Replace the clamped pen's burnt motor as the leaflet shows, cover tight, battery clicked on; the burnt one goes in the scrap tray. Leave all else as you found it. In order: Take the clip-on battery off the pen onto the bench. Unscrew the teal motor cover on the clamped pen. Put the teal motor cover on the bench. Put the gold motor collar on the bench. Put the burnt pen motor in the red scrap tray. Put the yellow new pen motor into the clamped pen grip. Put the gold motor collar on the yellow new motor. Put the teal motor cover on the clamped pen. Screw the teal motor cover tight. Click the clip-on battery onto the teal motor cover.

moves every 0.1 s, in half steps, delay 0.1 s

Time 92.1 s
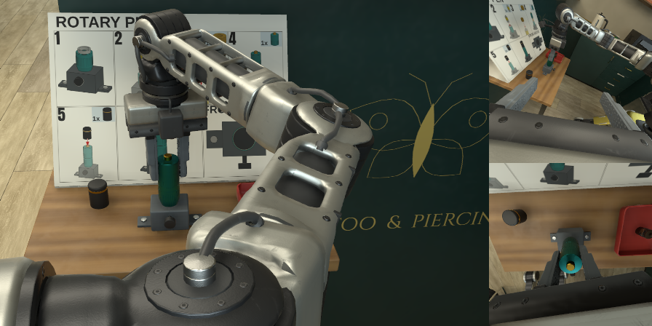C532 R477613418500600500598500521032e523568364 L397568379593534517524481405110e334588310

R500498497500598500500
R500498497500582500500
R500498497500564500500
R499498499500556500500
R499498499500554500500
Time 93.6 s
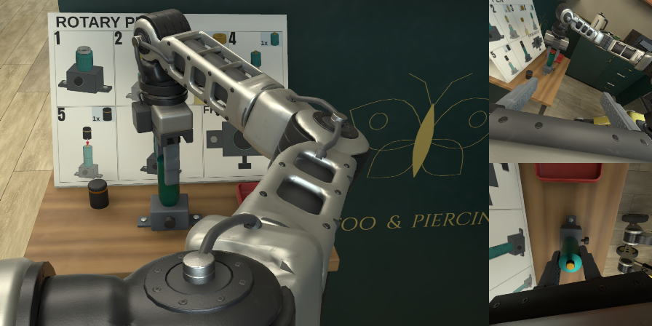C532 R477613418500600500538500408034e522570363 L397568379593534517524481405110e334588310

R500500500
hold
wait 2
R500500500500500500460
R500500500500500500460
R500500500500500500460
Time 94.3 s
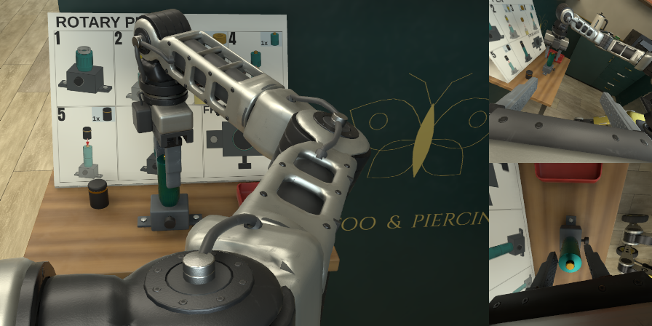C532 R477613418500600500538500408034e522570363 L397568379593534517524481405110e334588310

R500500500500500500490
R500500500500516500490
R500500500500542500490
R501500499500558500500
R503500500500566500500
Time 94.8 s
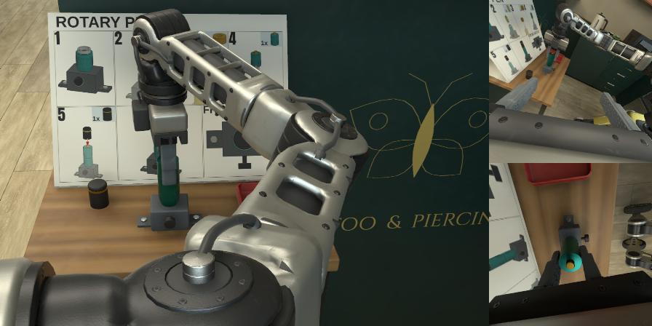C532 R477613418500600500520500402033e522571364 L397568379593534517524481405110e334588310

R503500500500566500500
R501500499500566500500
R500500500500552500500
R500500500500526500500
hold
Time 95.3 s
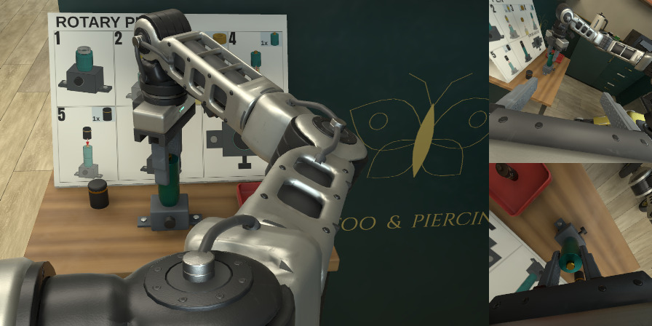C532 R477613418500600500467500405033e522572363 L397568379593534517524481405110e334588310

hold
R501500499500502500520
hold
hold
hold
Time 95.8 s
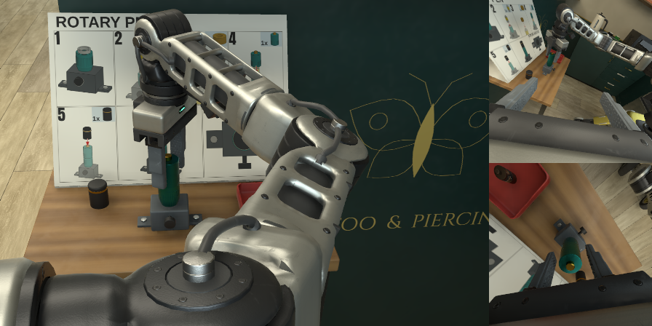C532 R477613418500600500466500406052e522572363 L397568379593534517524481405110e334588310

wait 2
R499480501500492500500
R499460501500486500500
R499440499500480500500
R499432499500472500500
R494448503500468497500e488460508
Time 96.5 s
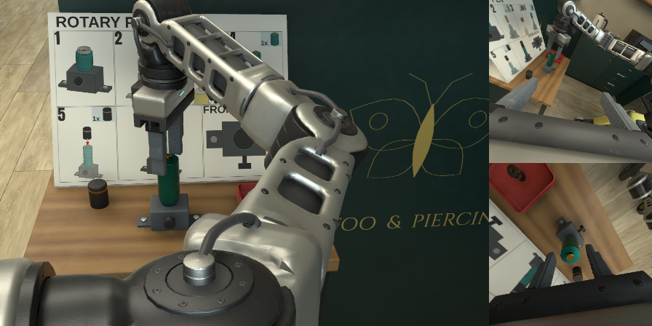C532 R477605418500600500475500403052e521568364 L397568379593534517524481405110e334588310

R490476504500466494500e490460507
R486494505499466493500e484472506
R486502505499466493500e480484508
R484504506500466492500
R484506506503466492500
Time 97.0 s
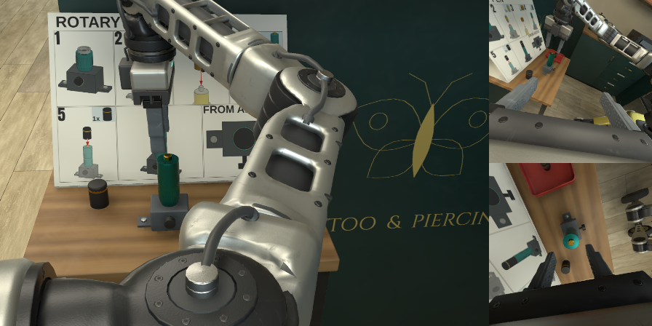C532 R474599419505600500507500400052e517560366 L397568379592534517524481405110e334588310

R484508506502466493500
R484506506502464493500
R484504506503464492500
R484506506505466493500
R484506506505466493500
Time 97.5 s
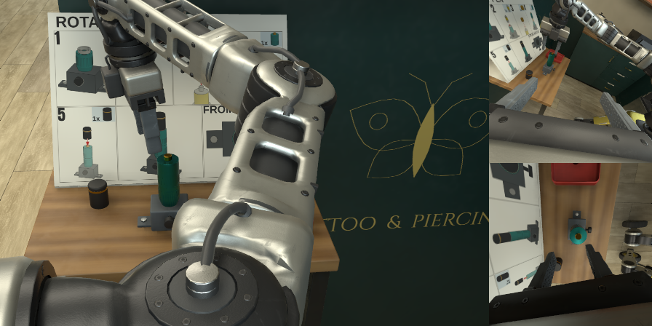C532 R470600421512599505540500408052e512559367 L397568379592534517524481405110e334588310

R484506506503466494500
R483504508503466494500
R484504509506466495500
R483504508506466495500
R484506506506466495500
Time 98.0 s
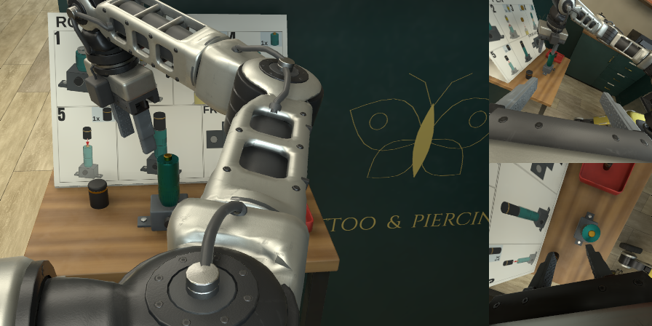C532 R465602423514598513568500427052e510559368 L397568379593534517524481405110e334588310

R483506508506466495500
R483506508507466496500
R481506509507464496500
R483506508507466496500
R481506506506466497500
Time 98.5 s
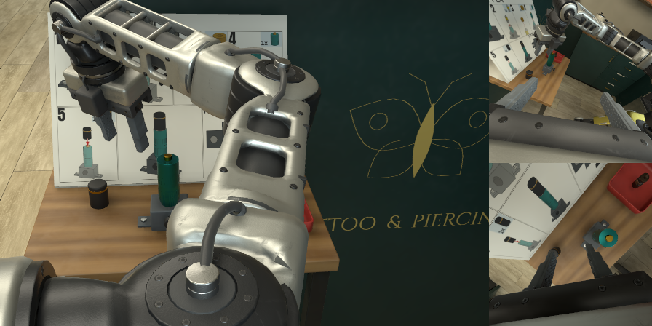C532 R460603425513596524588500453052e509559368 L397568379592534517524481405110e334588310

R483504508507466499500
R481504509507466499500
R480506508507464499500
R479506506507464499500e504516499
R480504508508466500500e509516498
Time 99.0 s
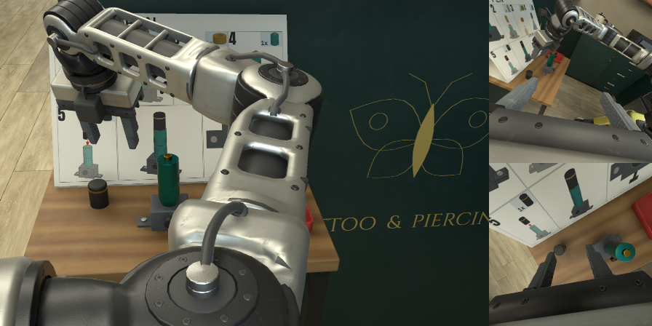C532 R455605427505594533599500485052e511560367 L397568379593534517524481405110e334588310

R480504508508466500500e507508499
R480506508508466500500e507506499
R479508506507466502500
R480516505507466502500
R483540505507472502500
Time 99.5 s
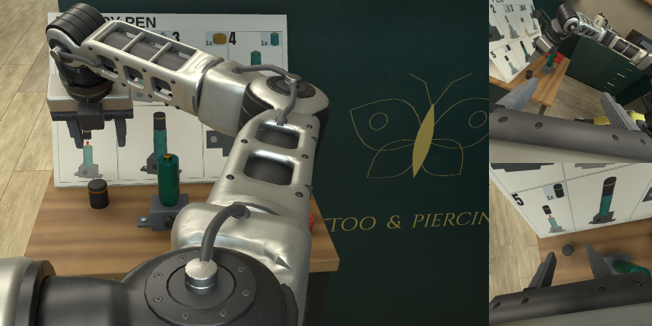C532 R449606429492591540598500519052e513563367 L397568379593534517524481405110e334588310

R487564504504478502500
R491560502503486500500
R497544500501496501500
R499522499
hold
